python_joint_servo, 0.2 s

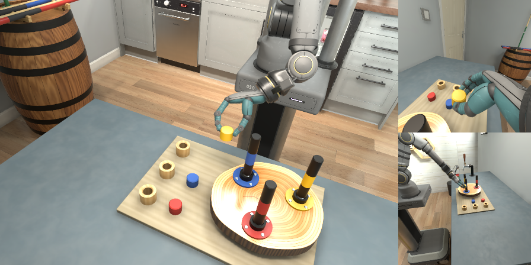R joints -10 20 8 124 95 -51 10, 507 -7 165, 66 -2 -75, -2 -100 1, 25, tips 13 20 104, 20 59 105, 6 57 105. Torso joints 574. Base. Camera 1002 128 577, -71 -30 -64, -43 90 6
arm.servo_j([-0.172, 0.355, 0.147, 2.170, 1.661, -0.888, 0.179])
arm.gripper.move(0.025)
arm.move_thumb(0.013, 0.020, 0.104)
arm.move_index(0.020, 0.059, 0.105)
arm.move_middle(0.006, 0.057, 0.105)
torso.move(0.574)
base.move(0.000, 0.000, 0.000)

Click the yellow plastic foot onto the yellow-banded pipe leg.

arm.servo_j([-0.199, 0.243, 0.208, 2.100, 1.784, -0.907, -0.055])
arm.gripper.move(0.011)
arm.move_thumb(0.014, 0.029, 0.102)
arm.move_index(0.020, 0.054, 0.104)
arm.move_middle(0.005, 0.053, 0.103)
